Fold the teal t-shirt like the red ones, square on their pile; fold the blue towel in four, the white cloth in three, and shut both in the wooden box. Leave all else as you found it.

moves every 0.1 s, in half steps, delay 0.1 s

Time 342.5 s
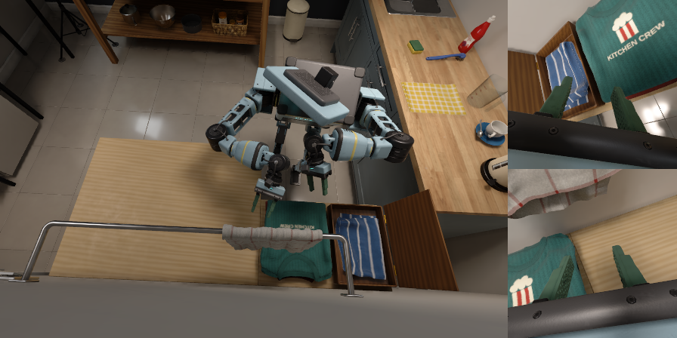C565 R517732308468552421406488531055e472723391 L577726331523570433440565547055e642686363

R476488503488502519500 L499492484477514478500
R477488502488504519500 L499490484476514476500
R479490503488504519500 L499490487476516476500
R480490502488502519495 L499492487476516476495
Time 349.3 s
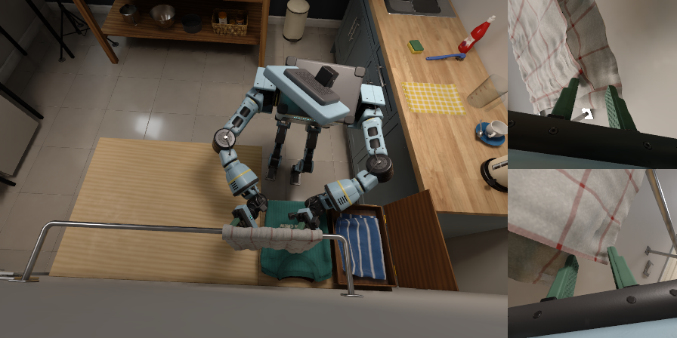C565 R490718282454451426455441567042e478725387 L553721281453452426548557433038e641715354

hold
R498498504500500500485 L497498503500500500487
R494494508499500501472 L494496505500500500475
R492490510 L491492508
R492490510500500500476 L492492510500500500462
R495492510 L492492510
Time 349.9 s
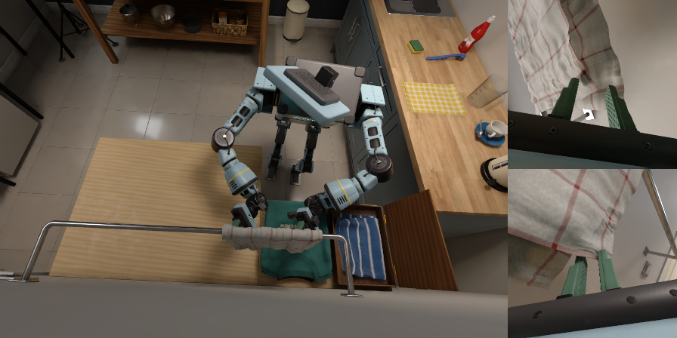C565 R489717283454451426455441567014e476725388 L552721282453452426548557433038e641715354

R494492508 L494492508
R495494507 L495494507
hold
hold
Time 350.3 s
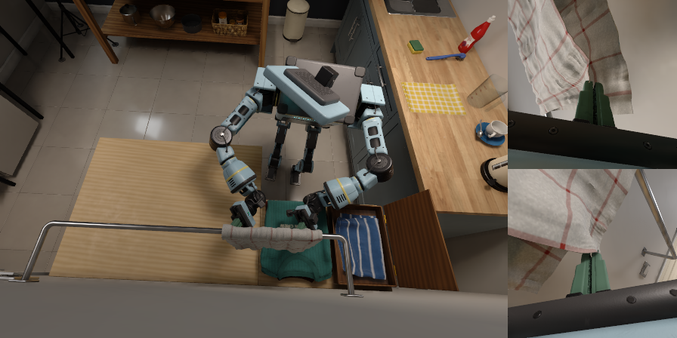C565 R488715285454451426455441567002e474724389 L550719284453453426548557433002e641714354

hold
hold
hold
hold
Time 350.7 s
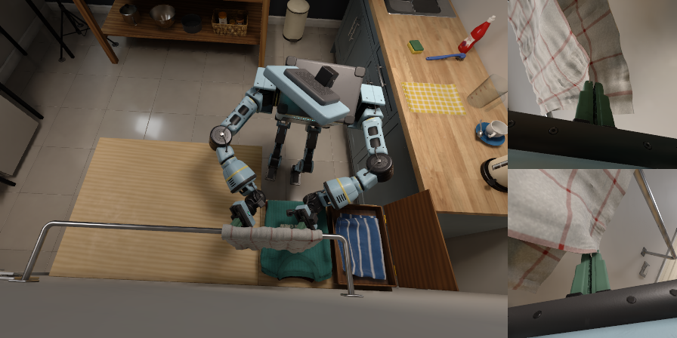C565 R488715285454451426455441567002e474724389 L550719284453452426548557433002e641714354

hold
hold
R499498514503502500500 L501494513504504502500
R501496528508506500500e482482513 L500490527508506500500
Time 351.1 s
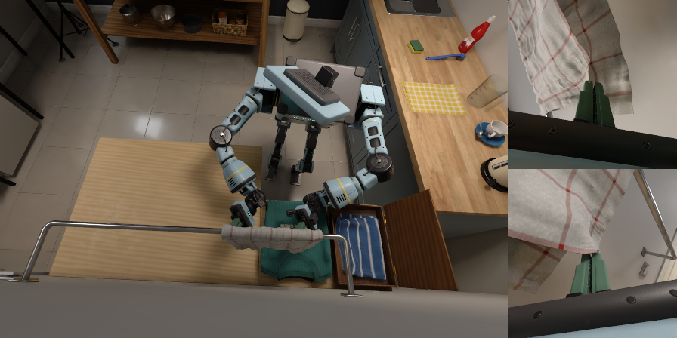C565 R488715285454451426455441567002e474724389 L550719284453452426548557433002e641714354

R500492538511508501500 L503486536511508501500
R502490541511508501500 L501486540514510501500e529468506
R501488543513508499500 L502480541515510502500e531464507
R502488547516510499500 L502480544517512501500e532464509
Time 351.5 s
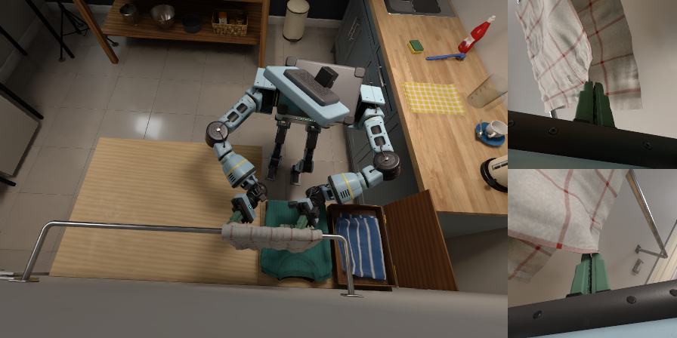C565 R488714292451456425458436565002e469720393 L551717291449458425543563435002e646709354

R502482550515510502500 L502476547518512502500e533464510
R502484550517512504500 L503476548520512504500e532466511
R502476552520512504500 L502470552521512505500
R503474554521512505500 L502470552521514505500
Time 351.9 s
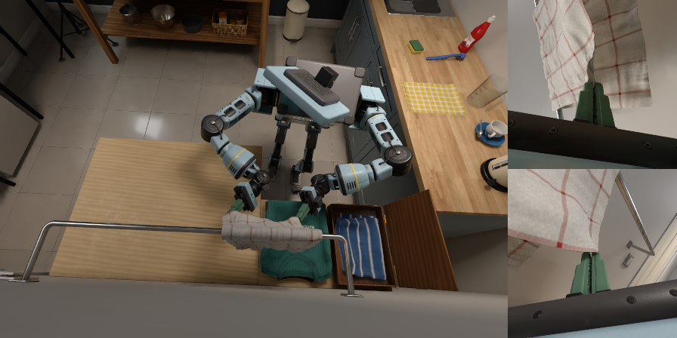C565 R489711303446465424463428559002e465715398 L551712301443468424537572441002e653701357

R503466557522514507500e489462521 L502464552522514507500
R503464554524514508500 L502460550524514508500
R502460550524512508500 L502456547524512508500
R502456544525512510500 L504452543524510511500e523460522
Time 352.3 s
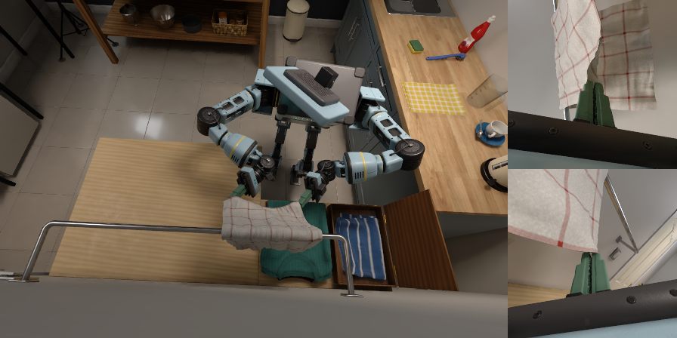C565 R490704315440475424472417549002e462708403 L552705312437478426528583451002e660694360

R502448541526510511500 L501448540525508513500e520466519
R504444540526508514500 L504442537526508514500e525486513
R504440540526508514500 L503438536528508513500e524502505
R503438536528508513500 L504436534526508514500e521496508
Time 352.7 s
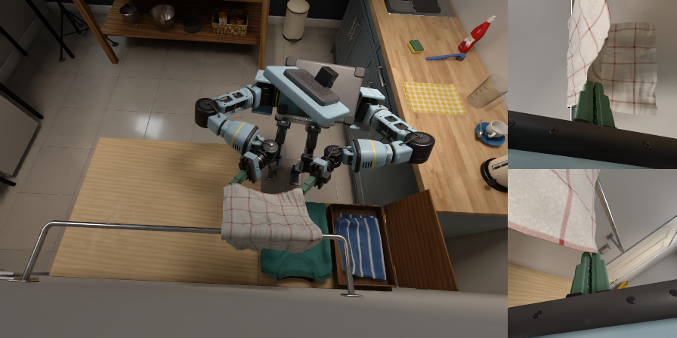C565 R490693324436484425483408534002e461700407 L552694321434486427518592466002e665688364

R501436534528508513500 L501434531526508514500e512492508
R501434531526508514500 L501432528526508514500e508500503
R500434527525506513500e508470512 L502434523526506514500e501500501
R500436521523504514500e507478507 L502438520525504515500e494488505
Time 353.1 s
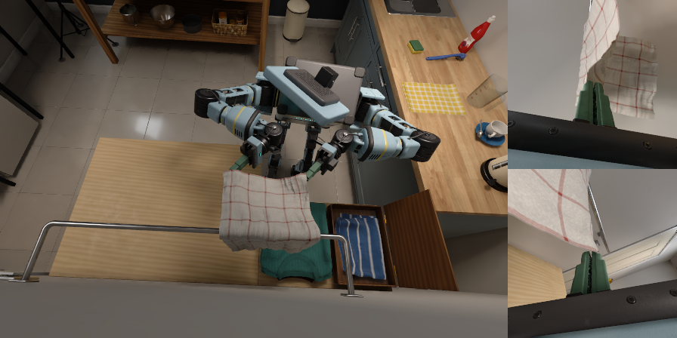C565 R491680332433493426494401515002e462690412 L553679328430494428507599485002e669688365

R499436517522500515500e504480510 L499436517523500517500e487490501
R499438517520496517500e502486509 L499438517522496515500e479490500
R501440516520496517500e503490506 L502440514520494517500e477488502
R499440514519496515500e506490500 L502440514520494517500e473492497
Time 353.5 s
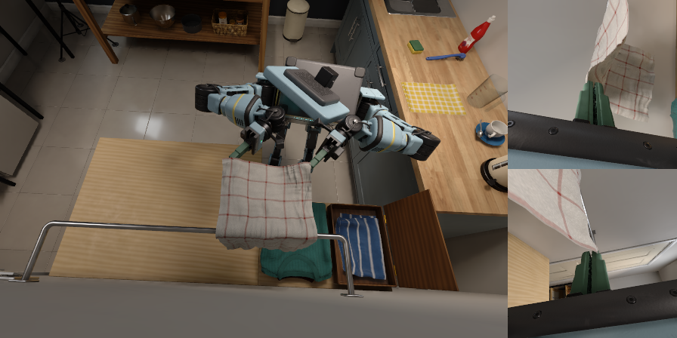C565 R491666336433499425504400498002e463686414 L553666332431499428495600503002e666686365

R502442511519496515500e507490499 L502442511519496515500e473488500
R501444510519494515500e510492496 L501444510519496515500e476480506
R501446510516496515500e510488499 L500446508518494514500e471484504
R501448510515496513500e511486498 L500448508516496512500e466492498
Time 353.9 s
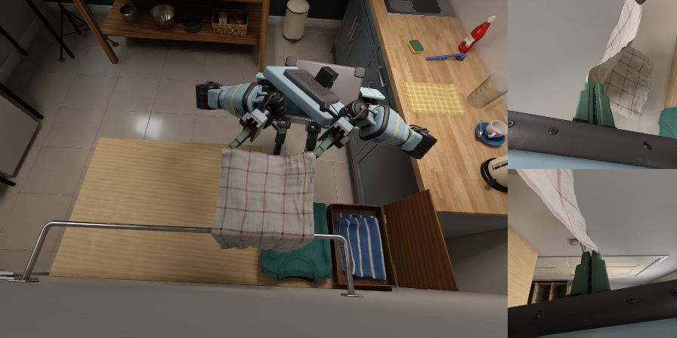C565 R491653338436503423516403484002e464684414 L553653335433502425484597517002e661683366

R501454507514496512500e513488494 L501456504514496512500
R500458503514496509500 L501458501514496512500
R500462503511498509500 L500460503512496511500
R500466503510498508500e514488498 L501466504511498509500e476490503
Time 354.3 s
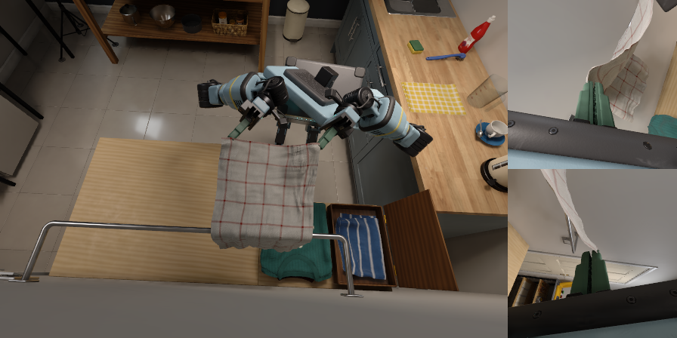C565 R491643340438506422525407473002e467681413 L553643336436504424474593527002e655680367

R500480503505498506500e509496495 L501480501505498506500e483500499
hold
L500500500
hold
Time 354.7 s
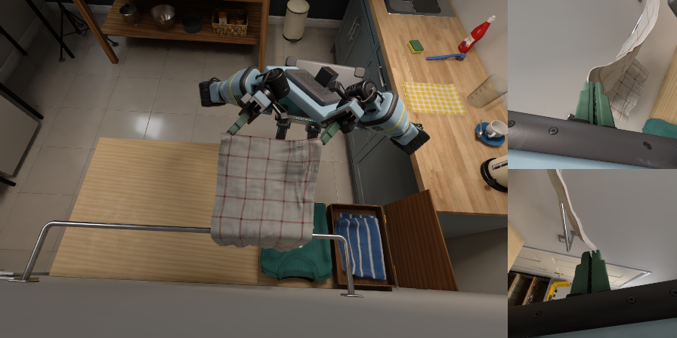C565 R491638340439507421529409470002e469679413 L553638336437506423470590531002e652679367

R500500500
R500500500501500499500
hold
hold
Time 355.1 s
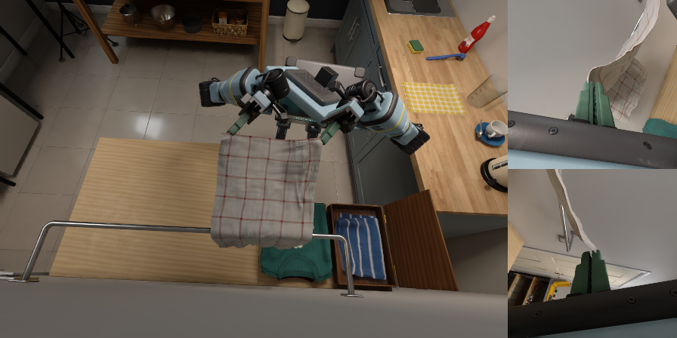C565 R491639340439507421528409470002e469679413 L553638337436505423470590531002e652679367

hold
hold
R500492500e503502489 L500492500e490502495
R500478503e507498478 L500478503e479502489
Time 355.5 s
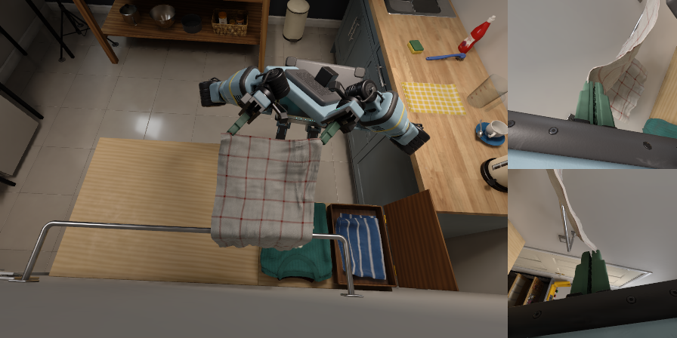C565 R491638340439508421528409469002e469679413 L553638337436505423470590531002e652679367

R501462504499500501500e510488475 L500462503e474492489
R500450503e512478478 L500450503e475480493
R500444503e515470481 L501444501e476472497
R500446503e513466488 L501448501e480470499
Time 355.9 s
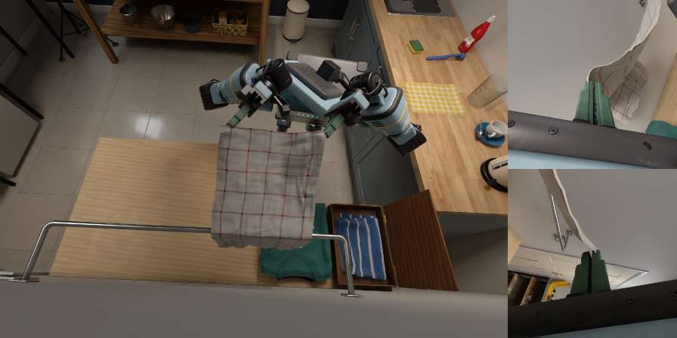C565 R491629341439507421529409470002e471677408 L553629338436505423470590531002e647677365

R501452501e510468491 L501454501e484470501
R500458500e509470492 L500458500e487472501
R499460499e507470493 L500460500e490472501
R499462499e509472492 L500462497e490474501
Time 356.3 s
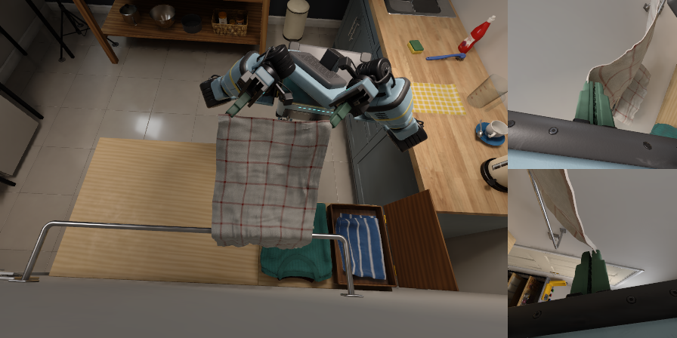C565 R491619342439507421529409470002e474670406 L554618338436505423470590531002e644670366

R500468497e508476490 L499468496e489478499
R500482494e505484490 L499482493e490488495
R499498493501502499500e503498489 L499498493e490502495
Re505506490 Le493508495
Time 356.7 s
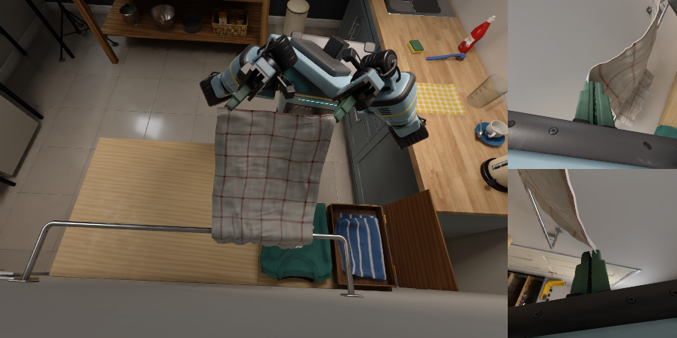C565 R491613341439507421529409470002e475664404 L553613337436505423470590531002e641665365

L500502497501500499500
R500494503 L500494503
hold
B499500500
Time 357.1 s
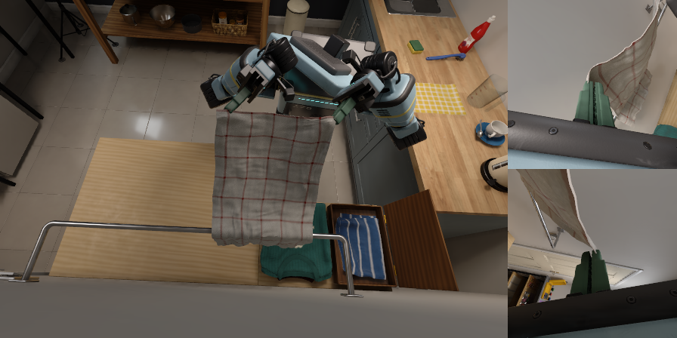C565 R491614340438508422528409469002e476665403 L553613337436506423471590531002e641666365

B492500500
B480500500
B465500500
R503492516 B452500500
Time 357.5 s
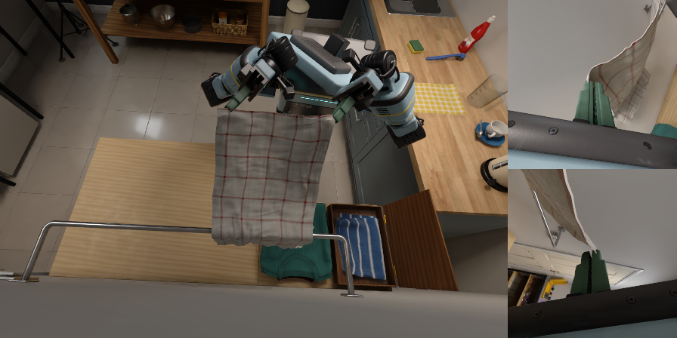C565 R491614342438508422528409469002e476665406 L554614338436507423471590532002e641666368

B443500499
B440500499
B440500500
B445500500
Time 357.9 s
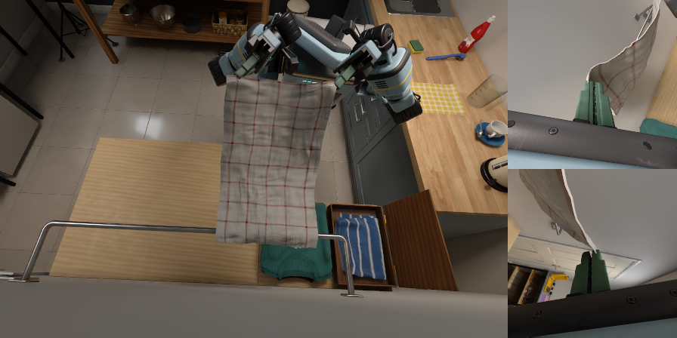C565 R496613370438507422528409469002e480665429 L558613367436506423471590531002e645666391

B452500500
B463500499
B477500500
hold
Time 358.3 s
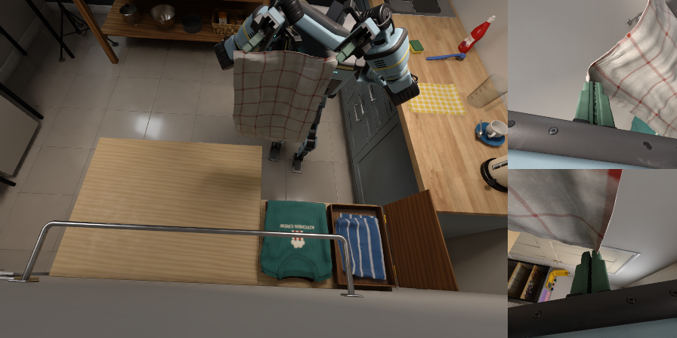C565 R499613390438507422528409470002e483665450 L561613386436506423471590531002e648666412

hold
hold
hold
hold
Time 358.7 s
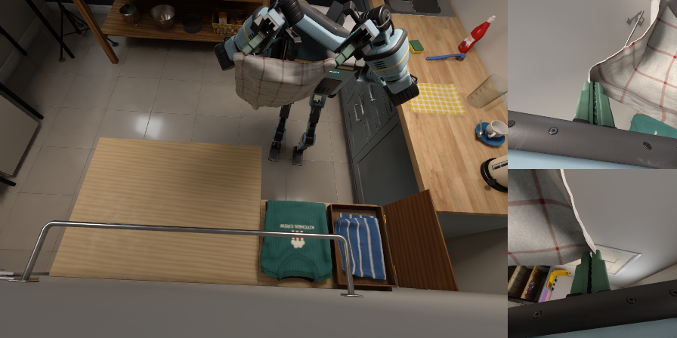C565 R499614388438508422528409469002e484665452 L561614384436506423471590532002e649666414

hold
hold
hold
hold
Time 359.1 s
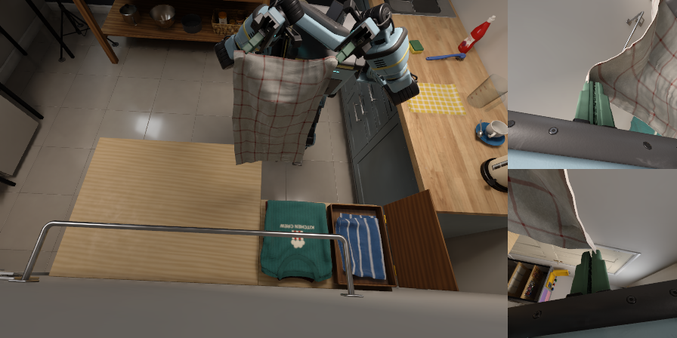C565 R499614389438508422528409469002e484665452 L561613386436506423471590531002e649666414

hold
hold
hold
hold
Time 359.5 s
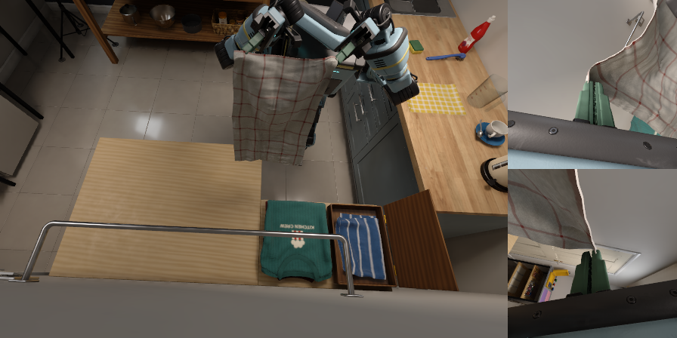C565 R499613389438507422528409469002e484665452 L561613386436506423471590531002e649666414

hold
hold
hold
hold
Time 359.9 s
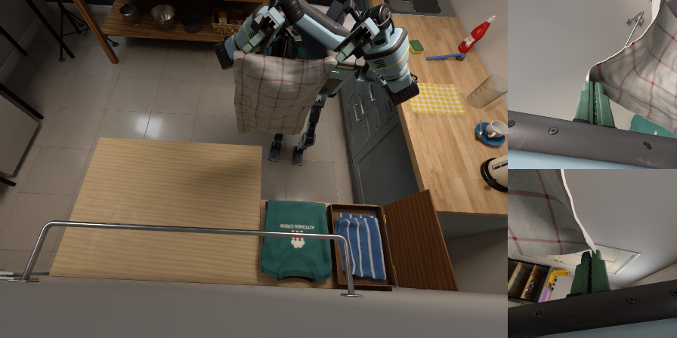C565 R499613389438508422528409469002e484665452 L561613386436506423471590531002e649666414

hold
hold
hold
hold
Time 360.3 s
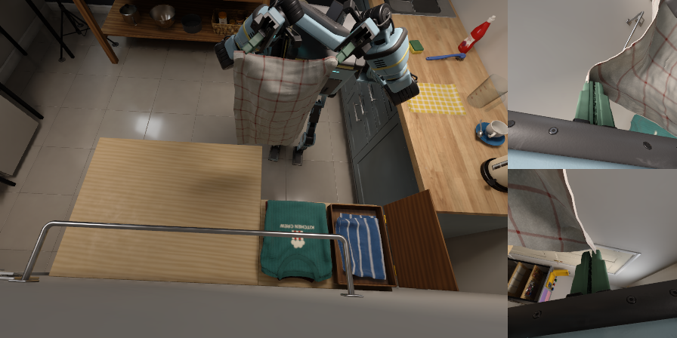C565 R499614389438508422528409469002e484665452 L561613386436506423471590531002e649666414

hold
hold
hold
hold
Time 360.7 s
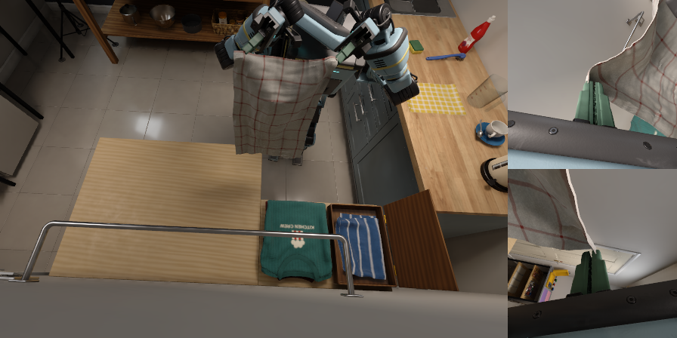C565 R499613389438508422528409469002e484665452 L561613386436506423471590531002e649666414

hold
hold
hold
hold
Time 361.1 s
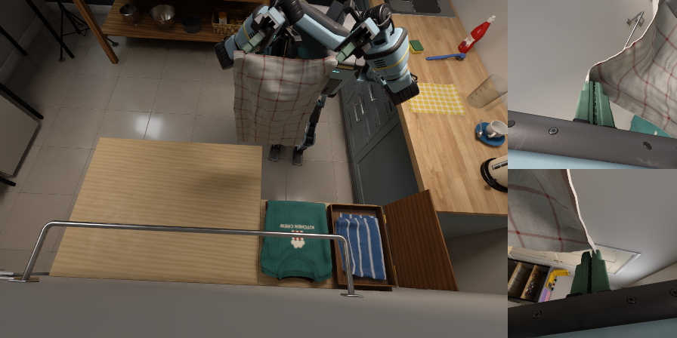C565 R499613389438508422528409469002e484665452 L561613386436506423471590531002e649666414

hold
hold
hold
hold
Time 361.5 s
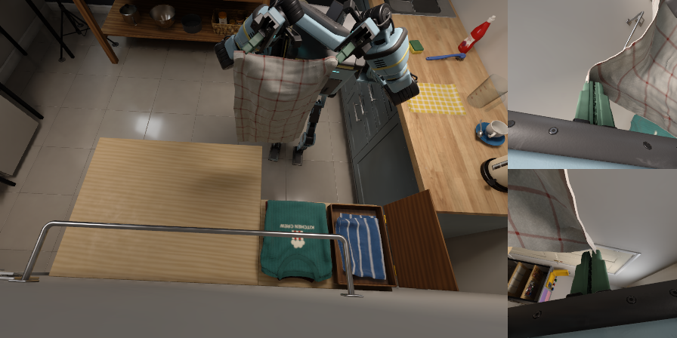C565 R499613389438508422528409469002e484665452 L561613386436506423471590531002e649666414

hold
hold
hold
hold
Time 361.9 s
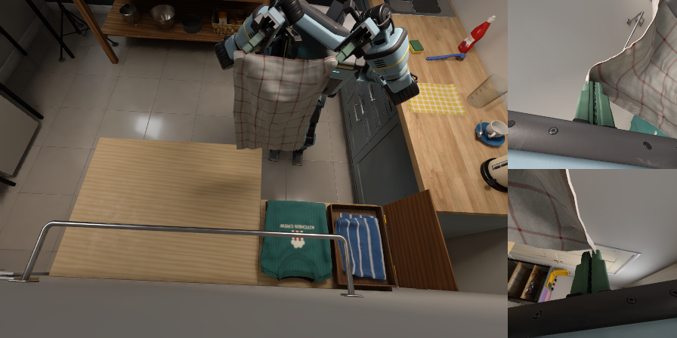C565 R499613389438508422528409469002e484665452 L561613386436506423471590531002e649666414

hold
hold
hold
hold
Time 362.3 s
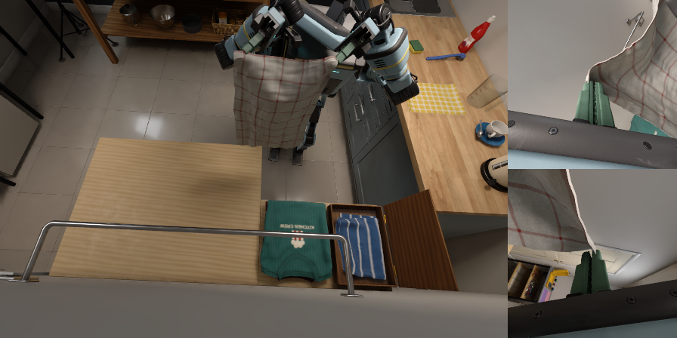C565 R499613389438508422528409469002e484665452 L561613386436506423471590531002e649666414

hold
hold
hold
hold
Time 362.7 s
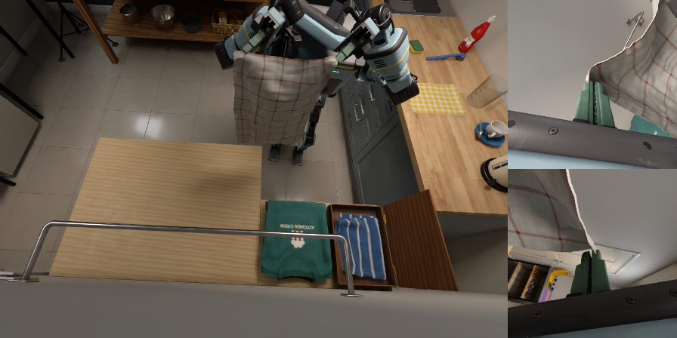C565 R499613389438508422528409469002e484665452 L561613386436506423471590531002e649666414

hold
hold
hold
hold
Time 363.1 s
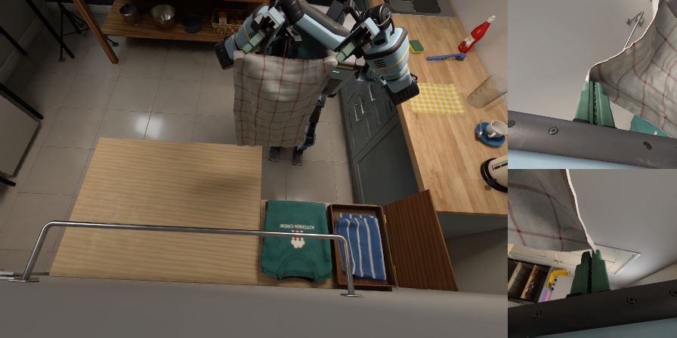C565 R499613389438508422528409469002e484665452 L561613386436506423471590531002e649666414

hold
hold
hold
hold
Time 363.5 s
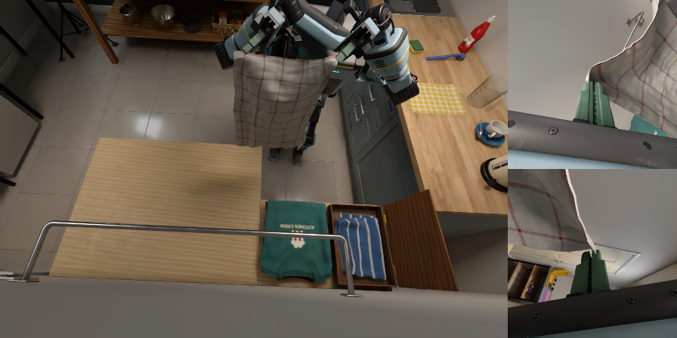C565 R499613389438508422528409469002e484665452 L561613386436506423471590531002e649666414

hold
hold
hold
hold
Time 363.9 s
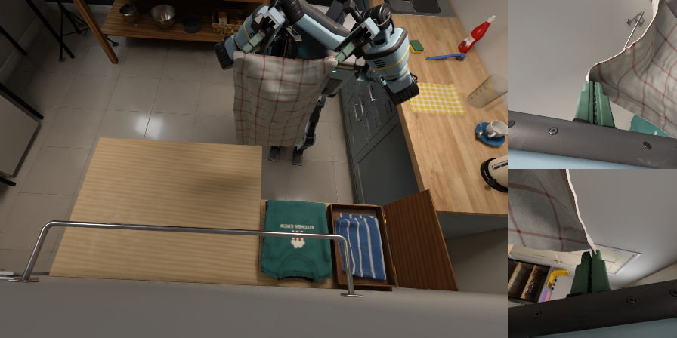C565 R499613389438508422528409469002e484665452 L561613386436506423471590531002e649666414

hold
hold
R501502499504498502500 L500502500504498499500
R500506497508498503500 L501506499510498499500
R500506497511498503500 L503506500513498499500
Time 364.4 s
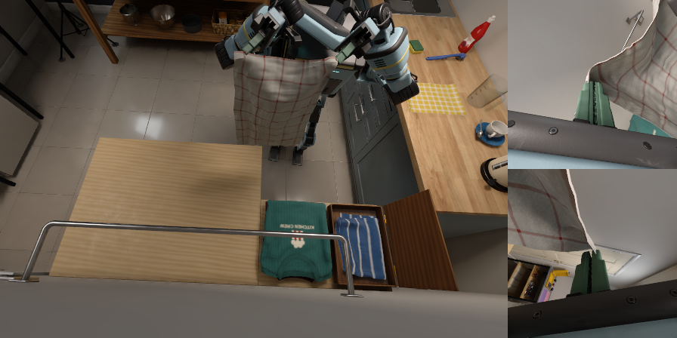C565 R499614389439509421529410468002e484665452 L561614385437508423471590533002e648666414

R502506496513498502500 L503506500514496498500
R504506496513496502500 L503506500516496497500
R503508494514496504500 L503508500517496498500
R503510492515496505500 L504510499517496498500
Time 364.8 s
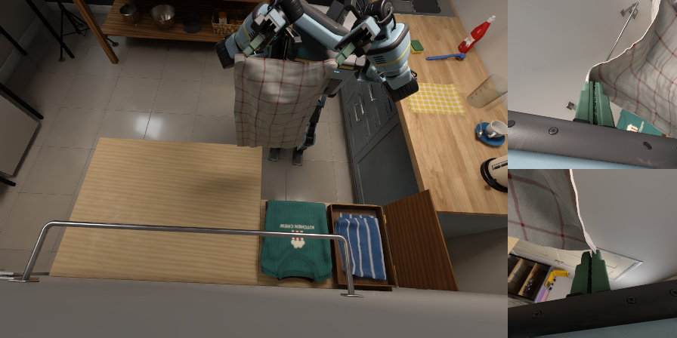C565 R499615388440514421531413461002e485664452 L562615385439516423472587541002e647664415

R505510490515496505500 L506510500519496497500
R506512489517496504500 L507510499519494497500
R506512489517496504500 L507510499520494498500
R506512486518496505500 L508512500521496497500
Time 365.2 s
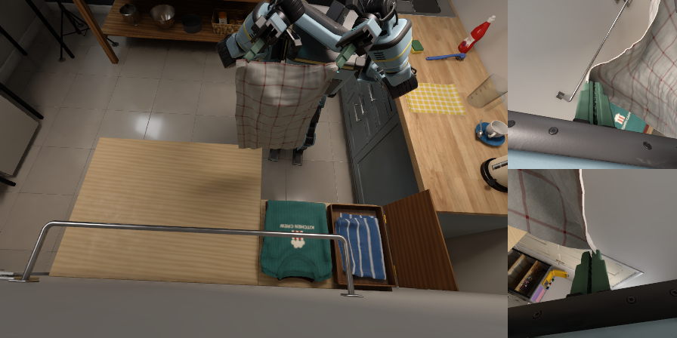C565 R500618386442522422535420451002e486663451 L563617385442529424471580552002e645661417

R508510485518496505500 L508512500521496497500
R509512483518496505500 L508512500521494497500
R511512482517494506500 L510512502523494495500
R512512478512488508500 L510512502523492498500
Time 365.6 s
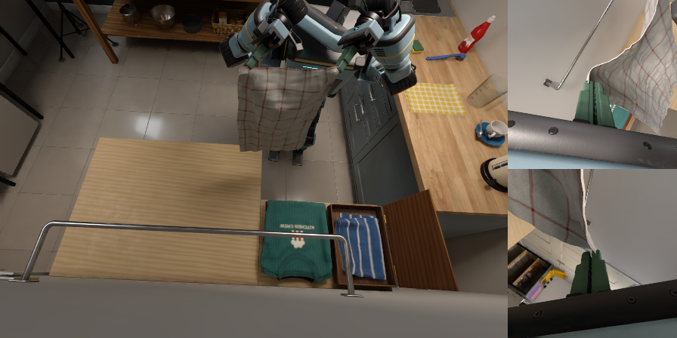C565 R502620383443530423539428443002e489661450 L565620385446541427471573562002e642658419

R515512475511484509500 L513512502523488501500
R520514471509484510500 L515514502523488501500
R526512469509482510500 L518514502523488501500
R532512463509482510500 L523514501523486501500
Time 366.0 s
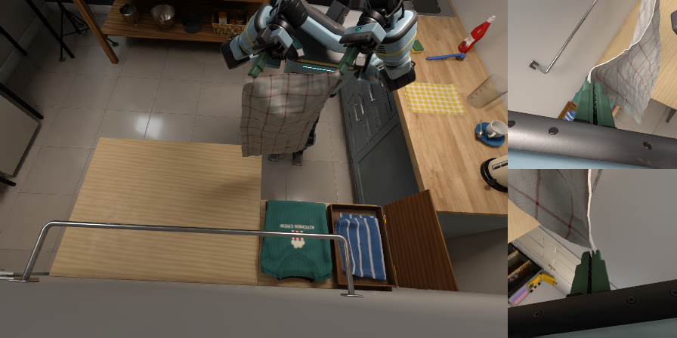C565 R506623377450533420551437442002e490662449 L568623386452555432466560572002e640656421

R533514462509482510500 L521512502523486501500e509484510
R536516459511482509500 L522514504523486501500e518480511
R539514459511482509500 L525514504523486501500e519482509
R540514458509482510500 L525514504523488501500e519484509
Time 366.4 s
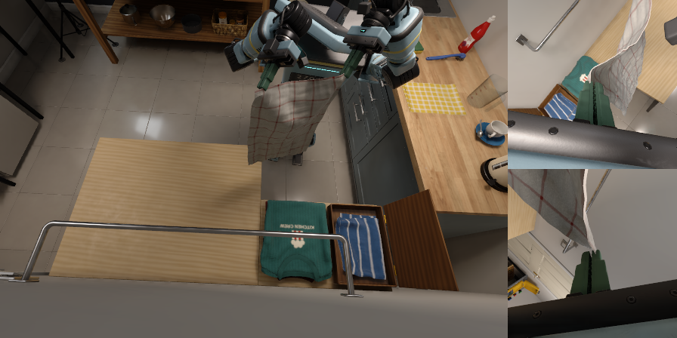C565 R512626370457536417562444444002e494662446 L572625386458564436458549577002e642653422

R540514458509482510500 L525514504523488501500e517484509
R540516458509480510500 L525514504523486501500e517486509
R542516460509480510500 L522516504524486503500e514486509
R540516461509482510500 L520514504524486503500e512486511
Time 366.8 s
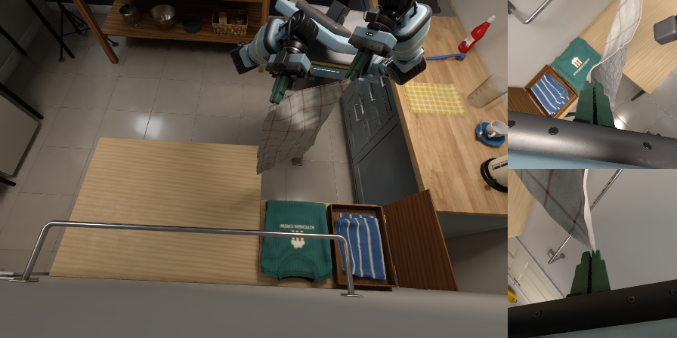C565 R522629360467540414574455451002e500662443 L578629387464575445449534579002e645649424

R540516464508482509500 L517516504523488501500e511488509
R539512465504482510500 L515514505520488504500e513490505
R537514466501480510500 L513516502519486507500e510500499
R536514468498480507500 L511514501519486509500e507504496
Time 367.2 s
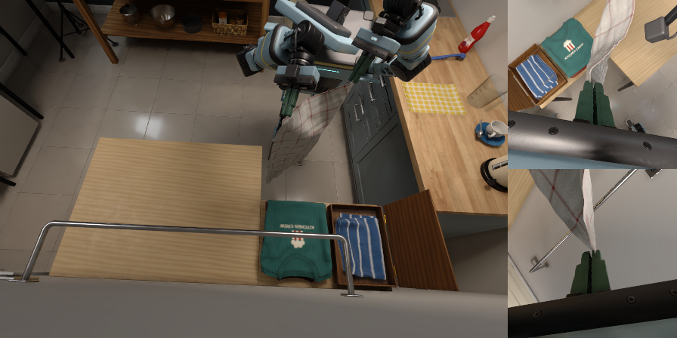C565 R530632352476542413583463459002e506662441 L582632388467582454440519578002e648647426

R536514468498480507500 L510514502519488509500e512504495
R537512469498482507500 L508514500517488509500e517502498
R538510474498482507500 L507514502517488509500e516504497
R535514473498482507500 L508514500517488509500
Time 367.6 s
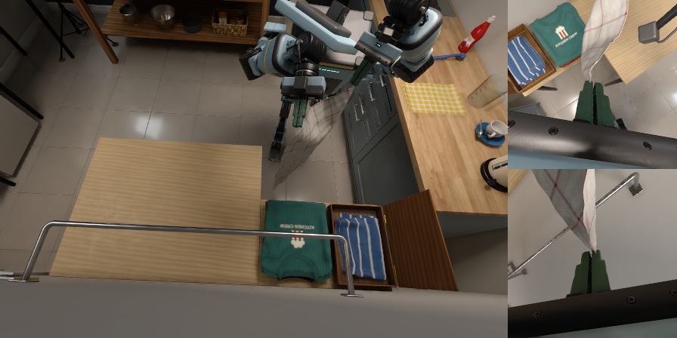C565 R538635345486540410590467472002e509664439 L584635388465586462432505573002e651647425

R534512475497482506500 L507512502517490509500
R532514473497484506500 L506514500515490508500e514508495
R532512476497484506500 L506512500514490509500e520502498
R534510480498484507500 L504510502512490508500e517504498
